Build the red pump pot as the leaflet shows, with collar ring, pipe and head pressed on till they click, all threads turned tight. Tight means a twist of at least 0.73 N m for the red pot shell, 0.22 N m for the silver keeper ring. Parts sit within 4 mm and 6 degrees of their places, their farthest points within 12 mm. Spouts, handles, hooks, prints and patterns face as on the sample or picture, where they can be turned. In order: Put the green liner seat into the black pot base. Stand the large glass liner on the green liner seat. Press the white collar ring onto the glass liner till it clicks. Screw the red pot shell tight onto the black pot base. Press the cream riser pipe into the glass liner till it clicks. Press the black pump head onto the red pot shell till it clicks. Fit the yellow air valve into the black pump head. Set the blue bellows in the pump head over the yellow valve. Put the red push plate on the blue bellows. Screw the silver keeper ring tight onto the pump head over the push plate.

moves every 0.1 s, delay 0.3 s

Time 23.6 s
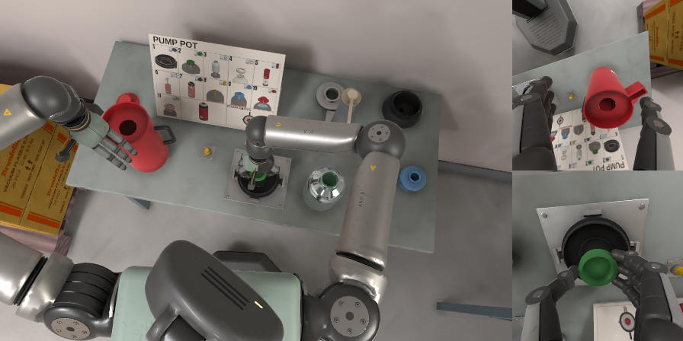C572 R501786344498600500402498519054t500464645i523528646m500536647r477528646e566681326 L403723343500600500416500554126t500576645i523426647m500426647r477426647e355640288

R501507497
R502513497499500500500
R502517497498500501500
R501516497
R501513498
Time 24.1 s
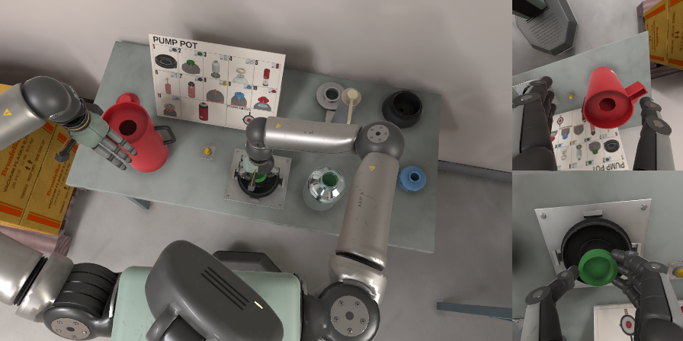C572 R501788344498600500402498519054t500464645i523528646m500536647r477528646e566682326 L403723343500600500416500554126t500576645i523426647m500426647r477426647e355640288

R501510498500500500500
R501507499
hold
hold
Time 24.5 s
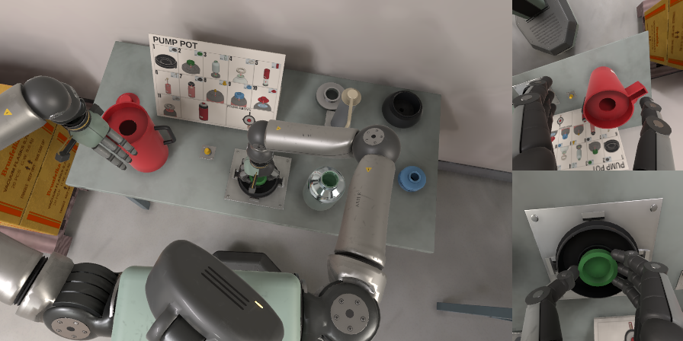C572 R502795343497600498402498519054t500464645i523528646m500536647r477528646e566687326 L403723343500600500416500554126t500576645i523426647m500426647r477426647e355640288

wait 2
Rt500513498i500495499m500490498r500495499
Rt500504500i500498500m500497500r500498500
Rt500499500i500501500m500501500r500501500
hold
Ri500501500m500501500r500501500
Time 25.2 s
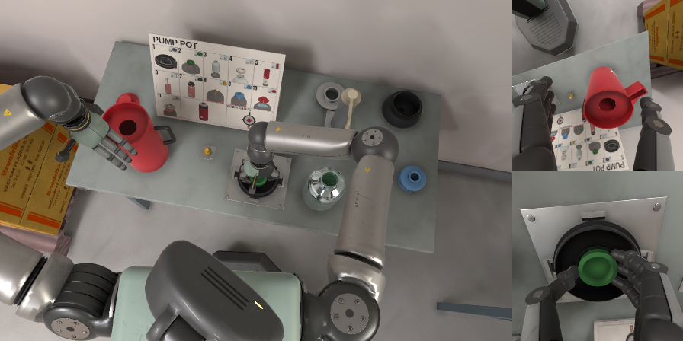C572 R502797343497600498402498519055t500464645i523528646m500536647r477528646e565688326 L403723343500600500416500554126t500576645i523426647m500426647r477426647e355640288

Rt500500499i500501500m500501500r500502500
Rt500498500i500504500m500503500r500504500
Rt500493500i500509500m500506500r500511500
Rt500494500i500510500r500514500
Rt500497500m500503500
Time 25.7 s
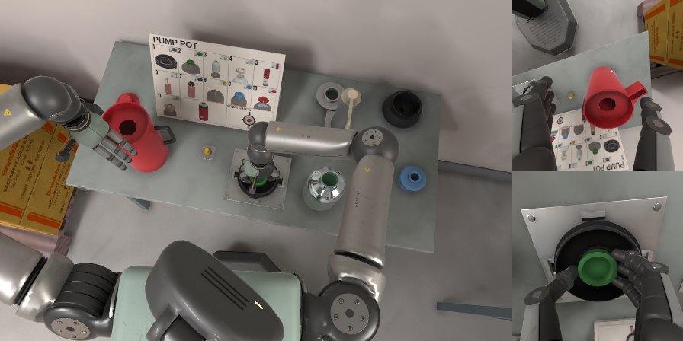C572 R502797343497600498402498519059t500462645i523530647m500538647r477529646e565688326 L403723343500600500416500554126t500576645i523426647m500426647r477426647e355640288

Rt500501500m500500499r500504501
R500495499t500501500m500498500
R500489499m500498500r500498500
R501481500
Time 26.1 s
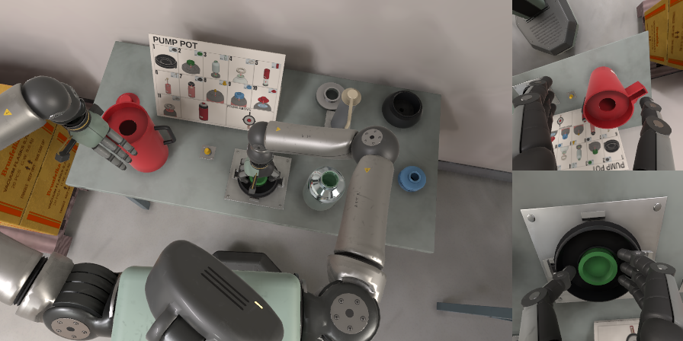C572 R502797343497600498402498519069t500457645i523539647m500543647r477541646e565688326 L403723343500600500416500554126t500576645i523426647m500426647r477426647e355640288

R501477499e501484501
R501480499
R501486499
R501493499
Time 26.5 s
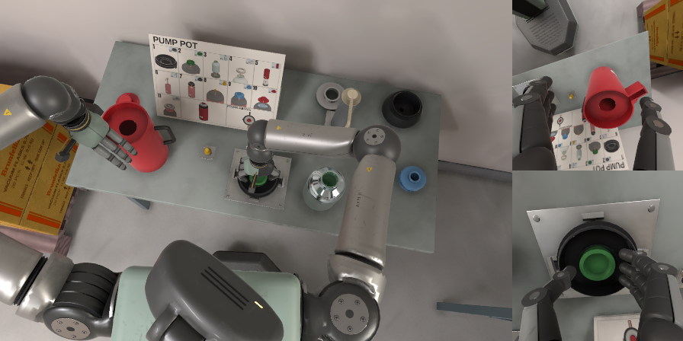C572 R502792343497600498402498519066t500457645i523540647m500541647r477541647e566686326 L403723343500600500416500554126t500576645i523426647m500426647r477426647e355640288

hold
hold
R500494499t500498500i500502500m500502500r500502500
R500488499t500495500i500506500m500505500r500506500
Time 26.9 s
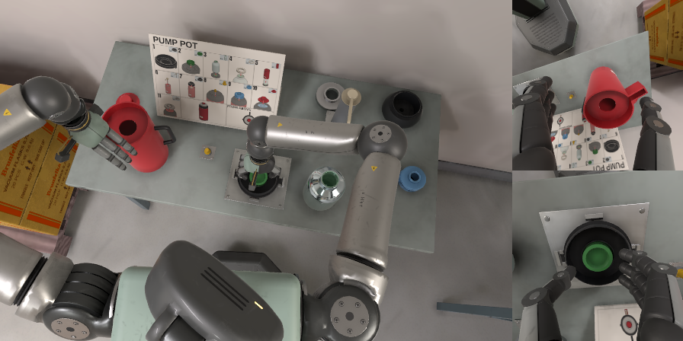C572 R502786343497600498402498519066t500457645i523540647m500541647r477540646e567681326 L403723343500600500416500554126t500576645i523426647m500426647r477426647e355640288

R501479499t500492500i500509500m500509500r500509500
R502471498t500489500i500511500m500511500r500511500
R505462498t500488500i500512500m500511500r500511500e506470496
R508454497t500487500i500512500m500511500r500512500e505460494
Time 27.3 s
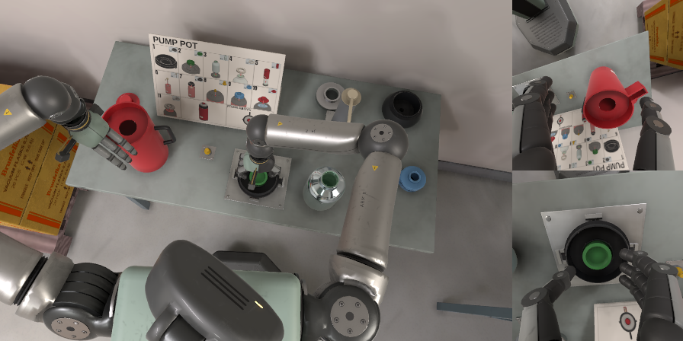C572 R502784343497600498402498519069t500456645i523542647m500542647r477542646e567680326 L403723343500600500416500554126t500576645i523426647m500426647r477426647e355640288

R513450495500500499500t500487500i500512500m500511500r500512500e510453489
R519450492t500488500i500511500m500512500r500512500e515454484
R526454489t500491500i500511500m500512499r500511500e523462479
R533458489500501500500t500489500i500510500m500510500r500510500e527463473
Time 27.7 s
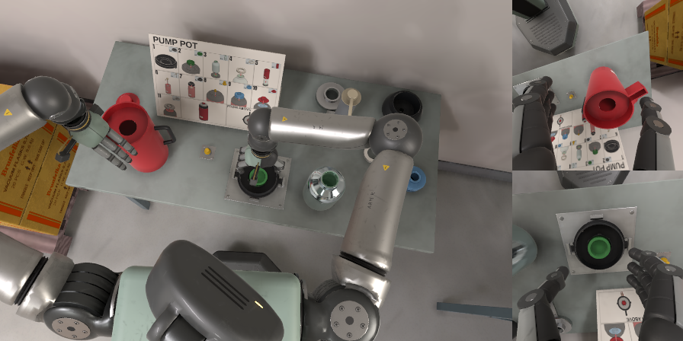C572 R503768343498600498402498519094t500444645i523556647m500555647r477555647e570668324 L403723343500600500416500554126t500576645i523426647m500426647r477426647e355640288

R539465487m500506500e530469469
R543472485500500499500m500503500e534483469
R548480484e538493467
R550487484500500499500e536491463
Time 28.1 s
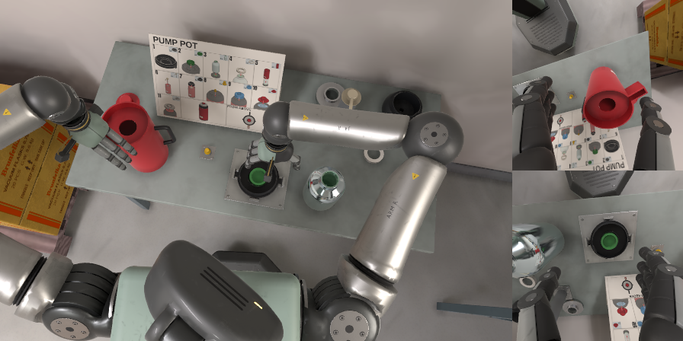C572 R514748339498600499402499519122t500431646i523570647m500570647r477570647e580649314 L403723343500600500416500554126t500576645i523426647m500426647r477426647e355640288

R549494485e532494464
R544498486e529504469
R535504488e523510477
R526509491500500499500
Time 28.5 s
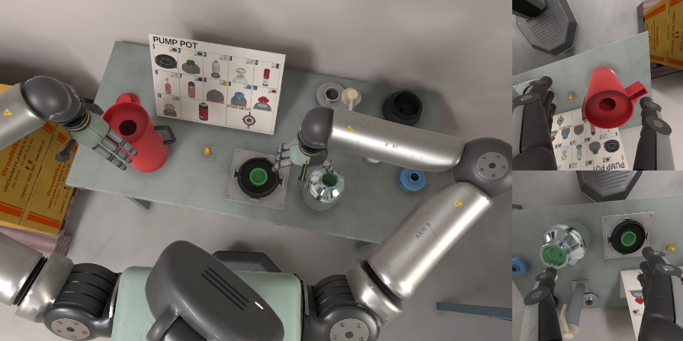C572 R535739333499600500402499519126t500426645i523573647m500573647r477573647e596643298 L403723343500600500416500554126t500576645i523426647m500426647r477426647e355640288

R515510495
R506510497
R501506499
hold
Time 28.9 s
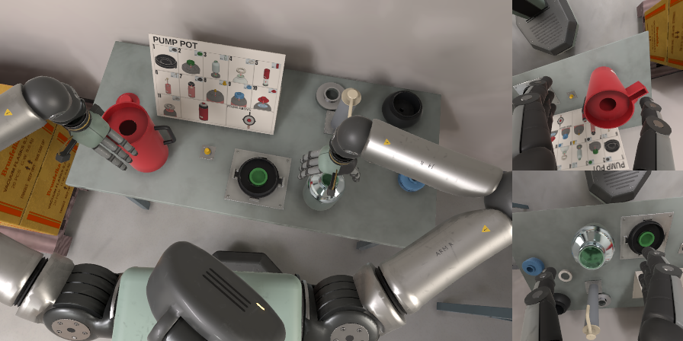C572 R549740329499600500402499519126t500425645i523573647m500573647r477573647e607646287 L403723343500600500416500554126t500576645i523426647m500426647r477426647e355640288

hold
hold
hold
hold
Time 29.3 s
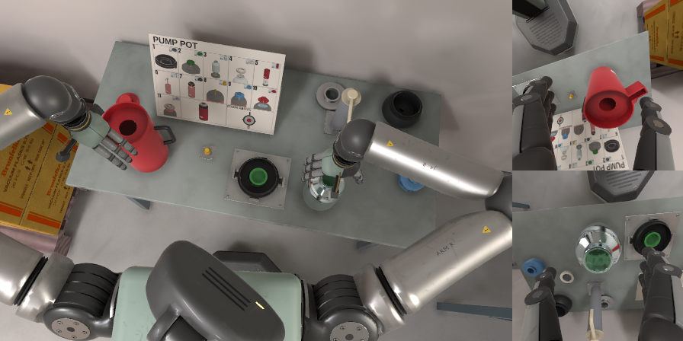C572 R552743328500600500402500519126t500425645i523573647m500573647r477573647e608648287 L403723343500600500416500554126t500576645i523426647m500426647r477426647e355640288

R499499499
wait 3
R500504498
R500509498
R500516498
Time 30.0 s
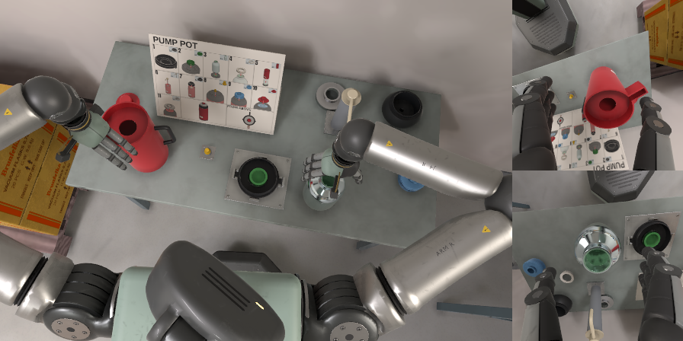C572 R552743328500600500402500519126t500425645i523573647m500573647r477573647e608648287 L403723343500600500416500554126t500576645i523426647m500426647r477426647e355640288

R500522498
R501529498
R501531499e497512511
R500528499
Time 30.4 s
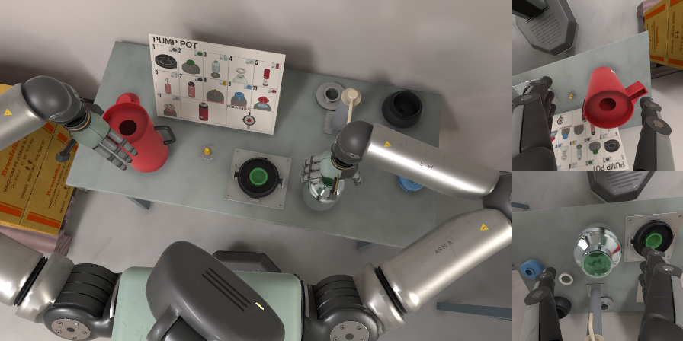C572 R552747328500600500402500519126t500425645i523573647m500573647r477573647e608650288 L403723343500600500416500554126t500576645i523426647m500426647r477426647e355640288

R500522499e499514508
R500515498e501516505
R500509498e502512502
R501504499e501508501
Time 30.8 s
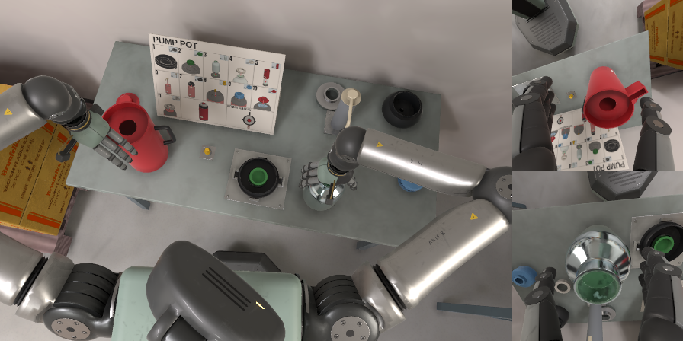C572 R552760328500600499402500519126t500425645i523573647m500573647r477573647e607655292 L403723343500600500416500554126t500576645i523426647m500426647r477426647e355639288

hold
hold
hold
Rt500502500i500497500m500497500r500497500
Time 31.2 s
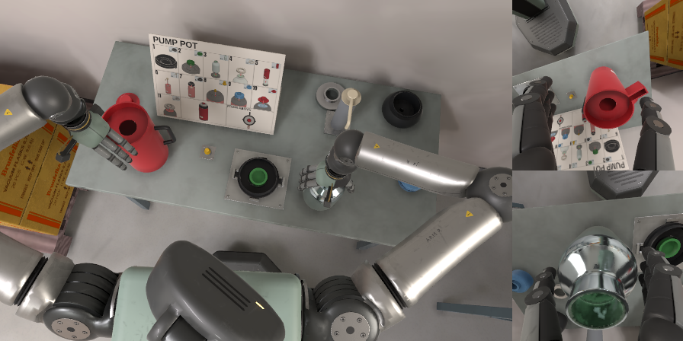C572 R552765327500600500402500519126t500425645i523573647m500573647r477573647e608660293 L403723343500600500416500554126t500576645i523426647m500426647r477426647e355640288

Rt500506500i500494500m500493500r500493500
Rt500509500i500491500m500491500r500491500
Rt500510499i500490499m500490499r500490499
Rt500509499i500490499m500490499r500490499
Rt500507499i500490499m500489499r500490499
Rt500502502i500499501m500497501r500499501
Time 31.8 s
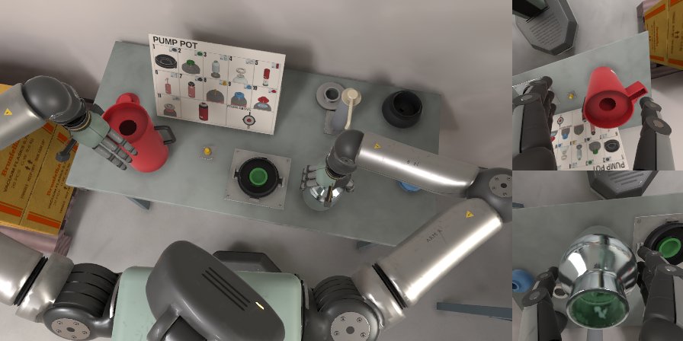C572 R552765328500600500402500519114t500433646i523565647m500564647r477565647e608661293 L403723343500600500416500554126t500576645i523426647m500426647r477426647e355640288

Rt500518504i500495502m500490503r500494502
Rt500535503i500488502m500483503r500488502
Rt500538501i500483501m500480502r500483501
Rt500538499i500478500m500474500r500479500
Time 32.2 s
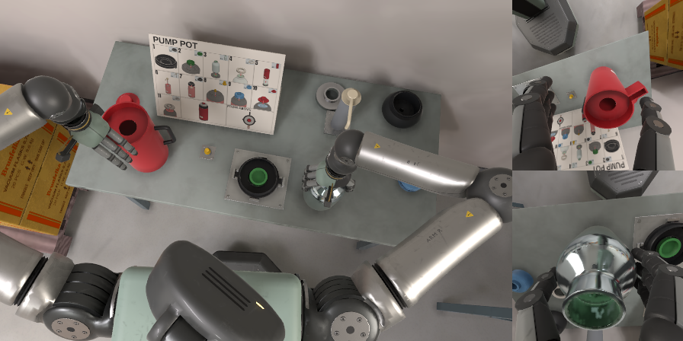C572 R552765328500600500402500519109t500435645i523558647m500561646r477557647e608661293 L403723343500600500416500554126t500576645i523426647m500426647r477426647e355640288

Rt500539498r500478500
hold
R500500499
hold
R500498499
R500494499
R500488499
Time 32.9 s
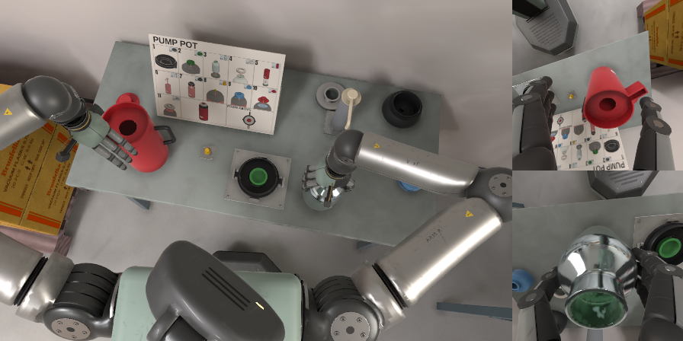C572 R552765328500600500402500519105t500438646i523556647m500561646r477556647e608661293 L403723343500600500416500554126t500576645i523426647m500426647r477426647e355640288

R499483499
R497480500
R492480501
R484482504
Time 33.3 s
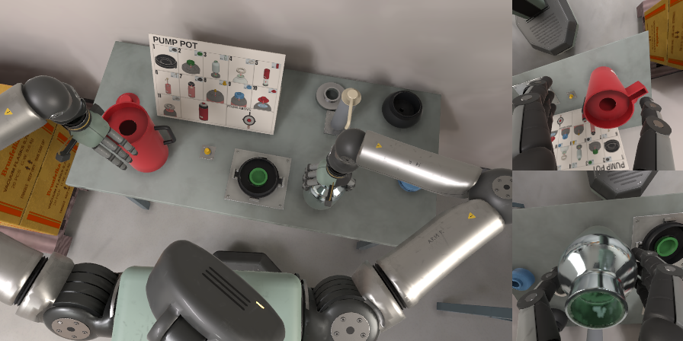C572 R552763328500600500402500519105t500438646i523556647m500561646r477556647e609660293 L403723343500600500416500554126t500576645i523426647m500426647r477426647e355640288

R476485506
R468486510e474485524
R461487512e469484527
R455488513e463487530
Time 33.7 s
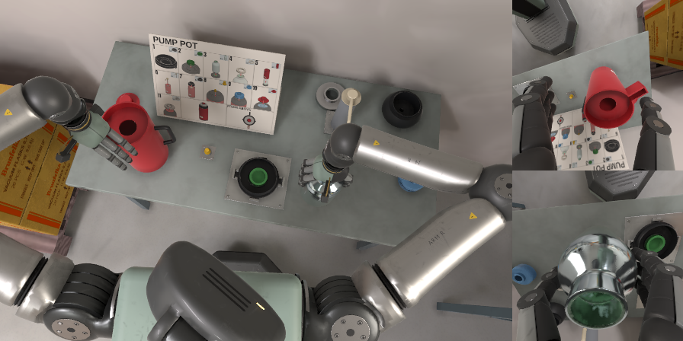C572 R547754329500600500402500519105t500438646i523556647m500561646r477556647e607656294 L403723343500600500416500554126t500576645i523426647m500426647r477426647e355639288

R452490513e459491530
R452491514e458493528
R454493513e459496525
R460496512e463498520
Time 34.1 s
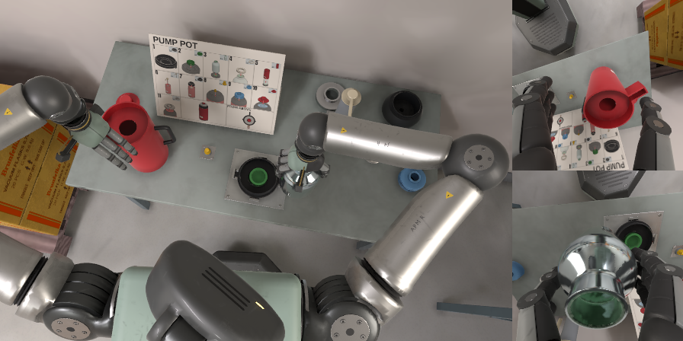C572 R529749334500600499402500519105t500438646i523556647m500561646r477556647e594650305 L403723343500600500416500554126t500576645i523426647m500426647r477426647e355639288

R466499510
R472501508
R480504505
R488507503501500500500
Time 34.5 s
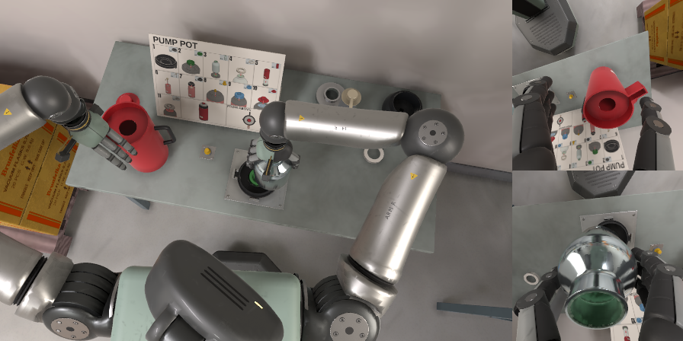C572 R510747340500600499402500519105t500438646i523556647m500561646r477556647e576647315 L403723343500600500416500554126t500576645i523426647m500426647r477426647e355640288

R495507501
R499505499
R501502499
hold
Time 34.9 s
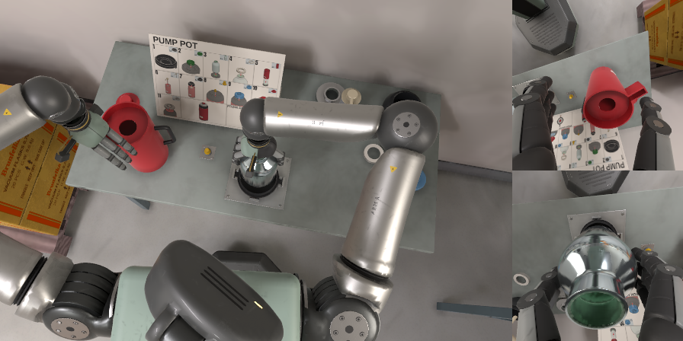C572 R501750343500600500402500519105t500438646i523556647m500561646r477556647e567649320 L403723343500600500416500554126t500576645i523426647m500426647r477426647e355640288

hold
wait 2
Ri500480500m500474501r500480500
hold
hold
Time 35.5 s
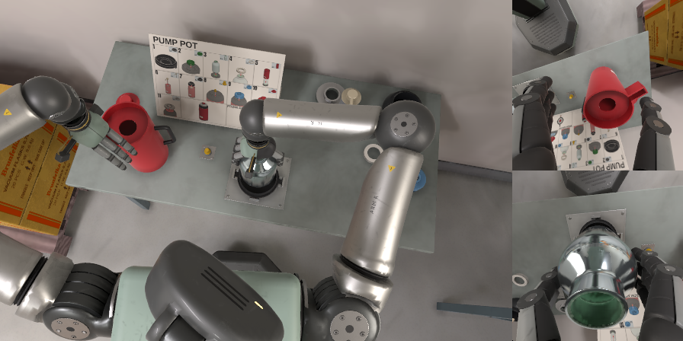C572 R501751343500600500402500519105t500438646i523556647m500561646r477556647e566650321 L403723343500600500416500554126t500576645i523426647m500426647r477426647e355640288

R501502499
R501506499
R501511499
R501514500
R501514500500500499500
R501512499
R501509499
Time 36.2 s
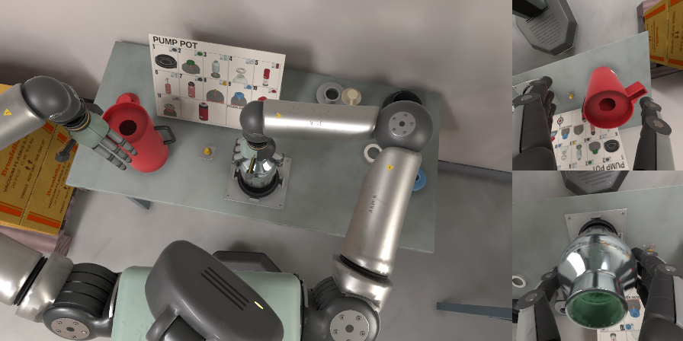C572 R501754343500600500402500519105t500438646i523556647m500561646r477556647e566652321 L403723343500600500416500554126t500576645i523426647m500426647r477426647e355640288

R501507499
R501506499
R501506498
R501503499
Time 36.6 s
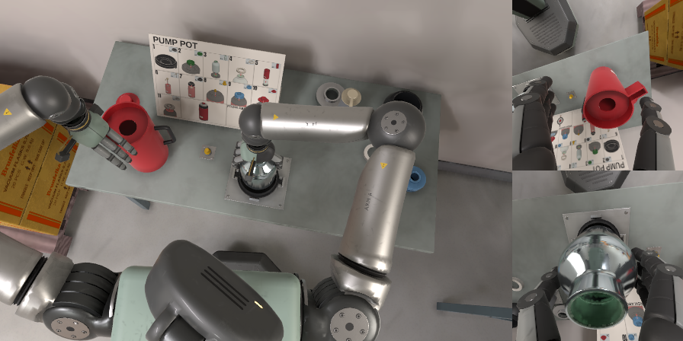C572 R501760343501600500402501519105t500438646i523556647m500561646r477556647e564655323 L403723343500600500416500554126t500576645i523426647m500426647r477426647e355640288

Re498498500
hold
hold
R501501498t500529501i500485501m500480502r500485501
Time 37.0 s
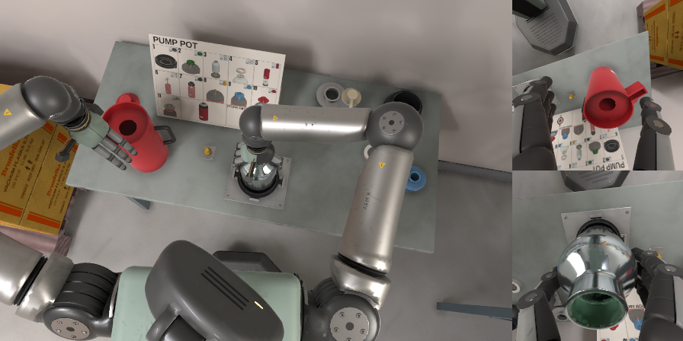C572 R501762343501600500402501519105t500438646i523556647m500561646r477556647e564657324 L403723343500600500416500554126t500576645i523426647m500426647r477426647e355640288

Rt500510501i500495500m500493501r500495500
Rt500499500i500501500m500501500r500501500
hold
Ri500501500m500501500r500501500
Rt500500501
Rt500498500i500503500m500503500r500503500
Rt500495500i500508500m500507500r500509500
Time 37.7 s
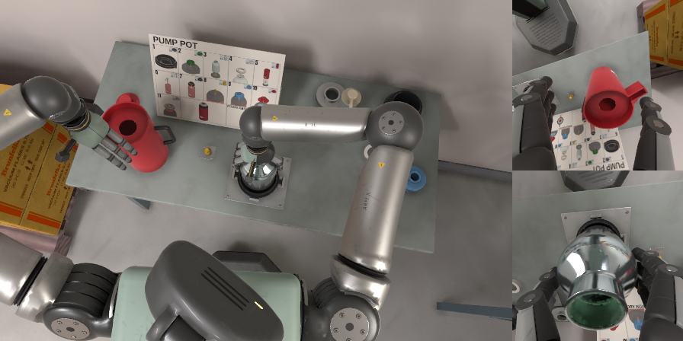C572 R501762343501600500402501519110t500435645i523558647m500563646r477558647e564656323 L403723343500600500416500554126t500576645i523426647m500426647r477426647e355640288

Rt500492499i500511500m500509500r500512500
Rt500494500i500510500
Ri500505500m500502501
hold
hold
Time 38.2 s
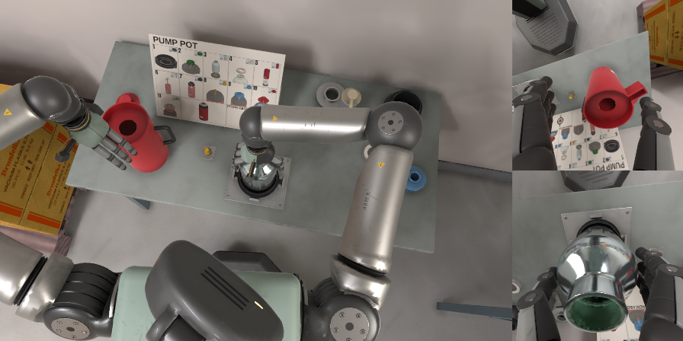C572 R501763343501600500402501519122t500430645i523566647m500569646r477566647e564656323 L403723343500600500416500554126t500576645i523426647m500426647r477426647e355640288

Rm500499500
R501499499
R501495499
R501489499
R501481499
R500474499
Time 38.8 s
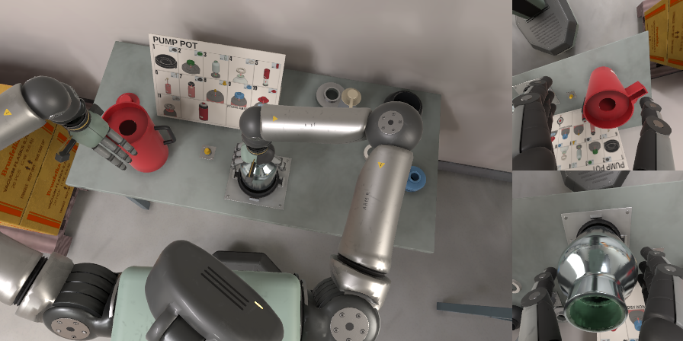C572 R501762343501600500402501519126t500427645i523571647m500571647r477571647e564656323 L403723343500600500416500554126t500576645i523426647m500426647r477426647e355640288

R501466499
R501462499
R501465498e503477490
R500470498e498476490
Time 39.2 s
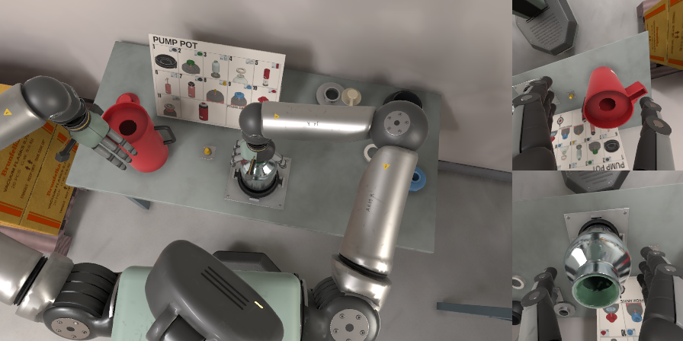C572 R501755343501600500402501519126t500427645i523571647m500571647r477571647e565652322 L403723343500600500416500554126t500576645i523426647m500426647r477426647e355640288

R501478499e497480491
R501487499e497486494
R501494499e498493497
Re499497499
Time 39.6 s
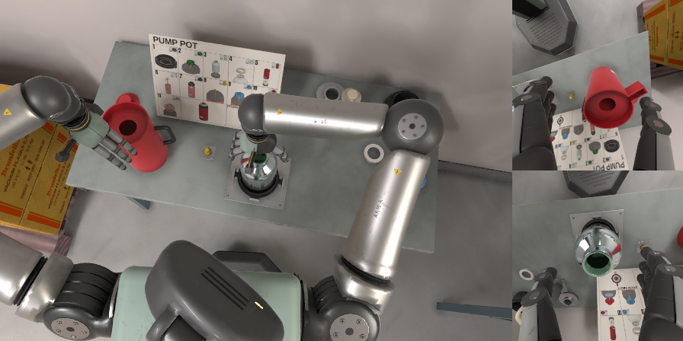C572 R502740343501600500402501519126t500427645i523571647m500571647r477571647e566642317 L403723343500600500416500554126t500576645i523426647m500426647r477426647e355640288

hold
hold
R501495499t500504500i500497500m500497500r500497500
R503490499t500507500i500493500m500493500r500493500
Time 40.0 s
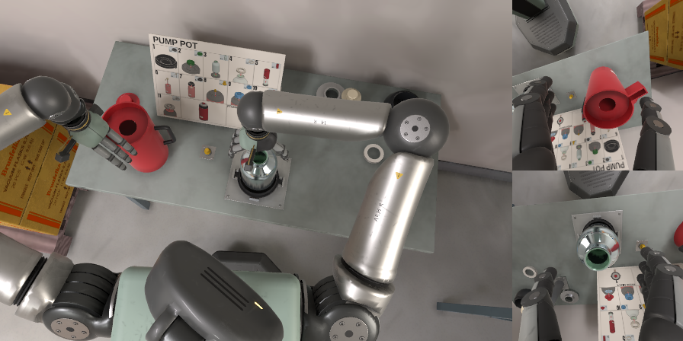C572 R502737343501600500402501519126t500427645i523571647m500571647r477571647e565638315 L403723343500600500416500554126t500576645i523426647m500426647r477426647e355640288

R510488499500500501500t500510500i500491500m500490500r500490500
R519491498t500510500i500490500m500489500r500490500
R530497499t500509500i500489500m500490500r500490500
R539503499t500507500i500489500m500489500r500489500
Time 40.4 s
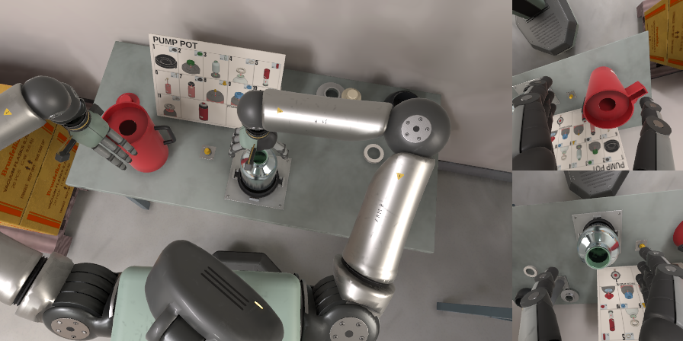C572 R502736343501600500402501519123t500429645i523569647m500569647r477569647e566637315 L403723343500600500416500554126t500576645i523426647m500426647r477426647e355640288

R546509499t500506500i500496500m500496500r500496500
R550514499t500506500i500496500m500496500r500496500e534509484
R552517498t500507499i500496500m500497500r500497500e533510483
R551518498t500504500i500495500m500495500r500495500e532513483
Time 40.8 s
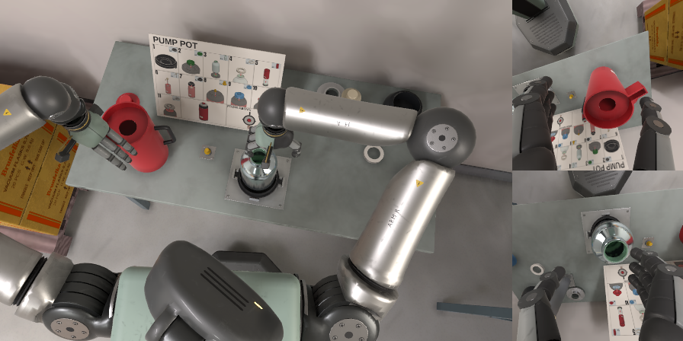C572 R513734343500600500402501519096t500441646i523554647m500554647r477554647e576637310 L403723343500600500416500554126t500576645i523426647m500426647r477426647e355640288

R550519498t500498500i500500499m500499500r500499500e530516483
R550520499t500499500i500499500m500499500r500499500e528517482
R550521500t500501500i500499500m500499500r500499500e526517482
R549522501500500500500t500516499i500491500m500492500r500492500e523517483
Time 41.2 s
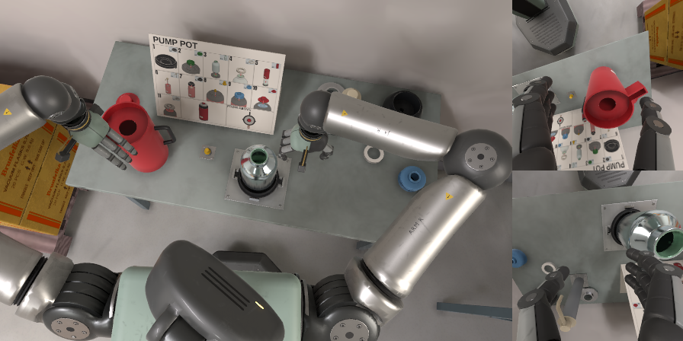C572 R535741343500600500402500519085t500447645i523550647m500550647r477550647e592642302 L403723343500600500416500554126t500576645i523426647m500426647r477426647e355639288

R549523502t500502499i500499500m500500499r500500499
R548523504t500500499i500502500m500502500r500502500e519524487
R547524506t500496500m500504500r500504500e517526489
R545526508e512525493
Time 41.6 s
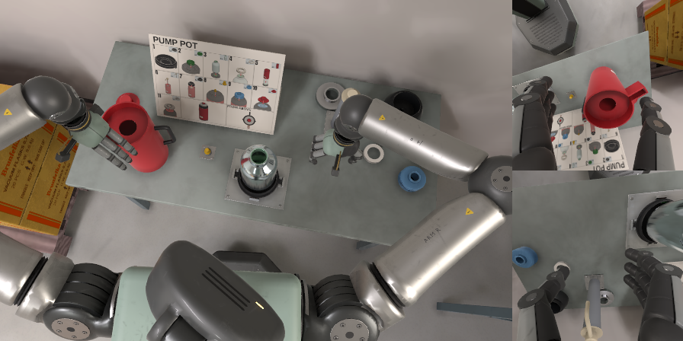C572 R554749344500600500402500519084t500447645i523549647m500549647r477549647e604650294 L403723343500600500416500554126t500576645i523426647m500426647r477426647e355640288

R543527511e507523498
R541529515e503524504
R535531521500500500500e497523512
R529532525e492524518
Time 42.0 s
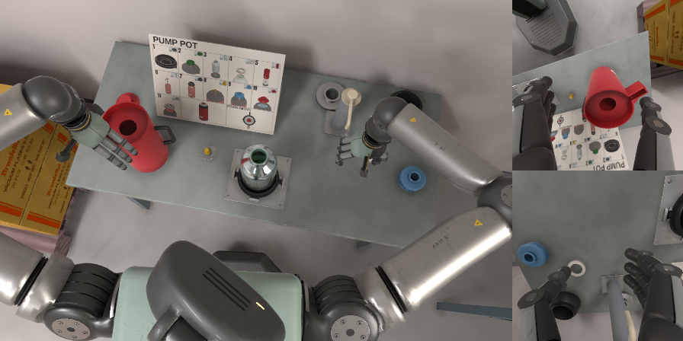C572 R578761347500600500402500519082t500449645i523549647m500549647r477549647e612660288 L403723343500600500416500554126t500576645i523426647m500426647r477426647e355640288

R524533527e487525523
R521533525
R515529519
R510525513
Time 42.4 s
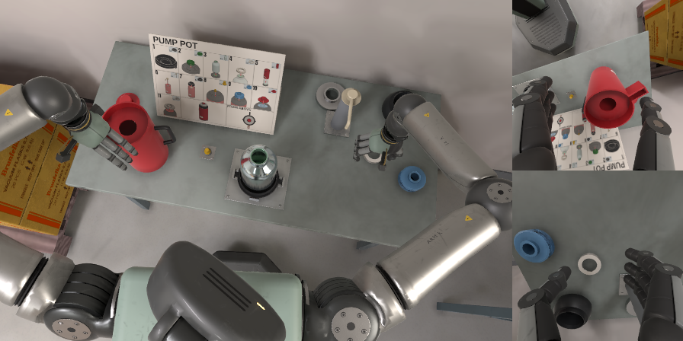C572 R593775356499600499402499519082t500449645i523549647m500549647r477549647e611670292 L404723343500600500416500554126t500576645i523426647m500426647r477426647e355640288

R505518507
R502511502
R500505499
hold
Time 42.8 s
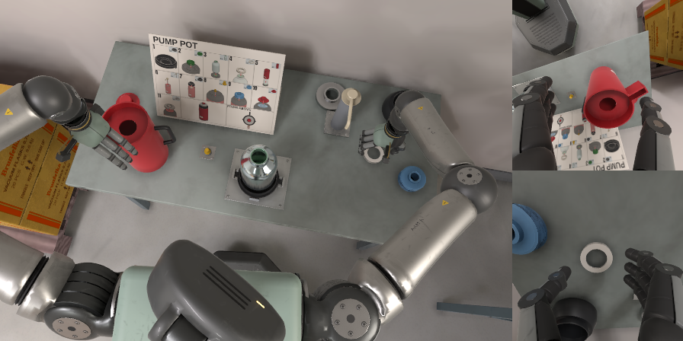C572 R601789365499600499402499519082t500449645i523549647m500549647r477549647e605679301 L404723343500600500416500554126t500576645i523426647m500426647r477426647e355640288

hold
hold
hold
hold
